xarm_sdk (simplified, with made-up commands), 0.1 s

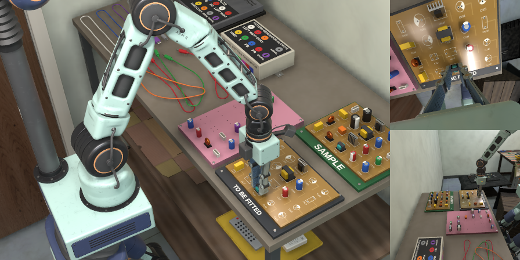R 400 -96 32, 0 0 -100, 7 -100 0, 21. Camera -176 -1094 1312, 28 68 -68, 89 -44 -7
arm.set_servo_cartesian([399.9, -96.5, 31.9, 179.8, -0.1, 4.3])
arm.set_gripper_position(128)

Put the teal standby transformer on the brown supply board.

arm.set_servo_cartesian([399.9, -96.5, 31.9, 180.2, 0.1, 4.8])
arm.set_gripper_position(190)
